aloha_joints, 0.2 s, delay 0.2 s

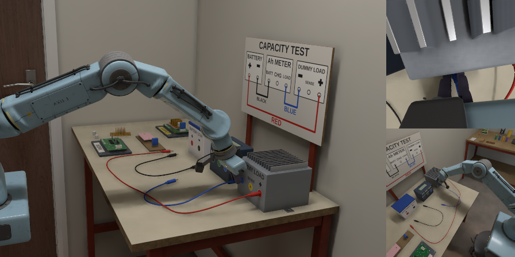R joints 12 60 12 67 -23 35 -7, 786 -75 60, 41 0 -91, 0 -100 0, 10. Torso joints 515. Base. Camera 183 -1134 551, 38 89 -27, 92 -39 3
[0.216, 1.051, 0.206, 1.170, -0.396, 0.607, -0.121, 0.14, 0.515, 0.000, 0.000, 0.000]

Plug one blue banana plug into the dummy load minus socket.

[0.211, 1.080, 0.210, 1.108, -0.401, 0.635, -0.139, 0.00, 0.515, 0.000, 0.000, 0.000]
